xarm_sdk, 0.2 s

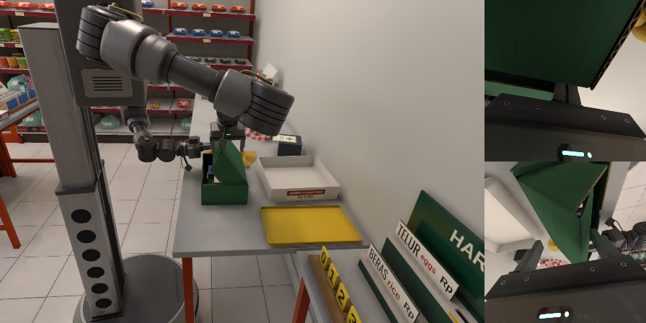R 392 -76 183, 12 41 -90, -99 15 -6, 91. L 385 74 132, 98 -14 12, 14 99 0, 2. Base. Camera 181 -997 635, 25 85 -47, 97 -25 5
right.set_servo_cartesian([392.1, -76.0, 182.9, -176.0, 25.0, -97.0])
right.set_gripper_position(700)
left.set_servo_cartesian([385.2, 73.9, 131.6, -2.0, 82.9, -10.2])
left.set_gripper_position(18)
base.move(0.0, 0.0, 0.0)

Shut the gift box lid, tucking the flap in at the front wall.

right.set_servo_cartesian([399.6, -77.6, 184.6, -167.2, 24.6, -93.3])
right.set_gripper_position(491)
left.set_servo_cartesian([384.8, 73.4, 132.8, -1.7, 82.3, -9.8])
left.set_gripper_position(0)
